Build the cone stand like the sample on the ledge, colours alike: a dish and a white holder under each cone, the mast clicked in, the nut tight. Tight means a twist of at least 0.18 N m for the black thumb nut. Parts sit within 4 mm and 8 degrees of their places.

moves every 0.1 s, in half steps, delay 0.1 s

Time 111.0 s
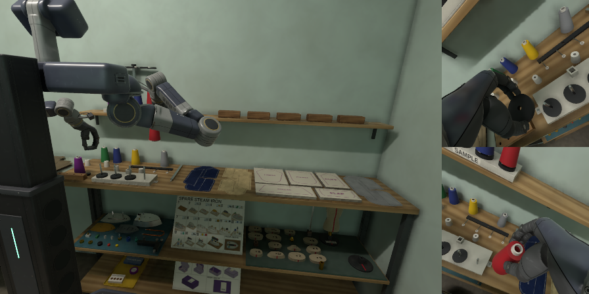C516 R420549520475597503514500599031t516522624i524568625m506569625r489543556l478542551e486545463 L333582532500600500487500401049t515489625i524426625m507426625r490457556l478458551e251540492

L566480495500514500500
L594502495500518500500e571500587
L606518493502520500500e583506585
L604526493502520500500e587510571
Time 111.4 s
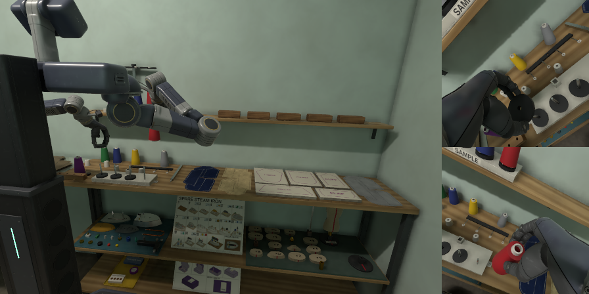C516 R419549520475597503514500599031t516522624i524568625m506569625r489543556l478542551e486545463 L349579531500600500475500403049t515489625i524426625m507426625r490457556l478458551e262539506

L602530493502520498500e586514557
L600532491502520498500e588518547
L598534491502522498500e586518537
L596536493500522500500e580514531
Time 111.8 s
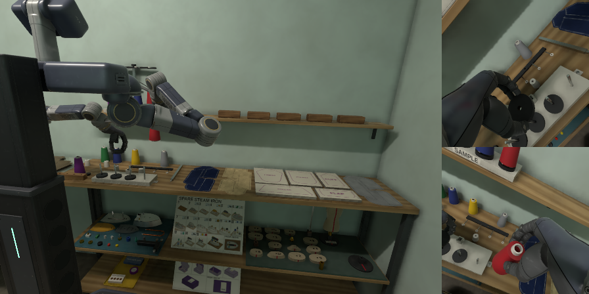C516 R420549520475597503514500599031t516522624i524568625m506569625r489543556l478542551e486545463 L372586530500600501461501408049t515489625i524426625m507426625r490457556l478458551e281542520

L596538495500520500500e582518523
L596542495502520498500e582520515
L592550493502520498500e572520509
Rt502533489 L580550495502518498500e562520503
